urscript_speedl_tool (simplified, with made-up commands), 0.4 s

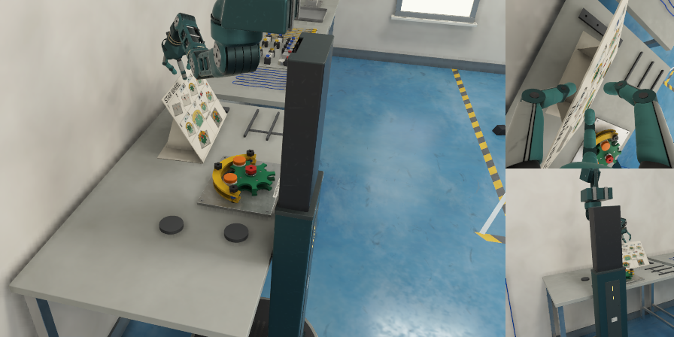R -267 761 1823, 15 94 32, 97 -8 -22, 50, tips 0 -33 152, 29 17 152, -29 17 152. Base. Camera 1053, 1 56 83, 100 -2 0

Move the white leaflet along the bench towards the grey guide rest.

speedl(in_tool([0.008, 0.006, -0.031, 0.00, 0.00, 0.00]), a=5)
rq_move(155)
set_thumb([0.000, -0.018, 0.000])
set_index([0.014, 0.009, 0.000])
set_middle([-0.013, 0.006, 0.000])
set_base([0.000, 0.000, 0.000])
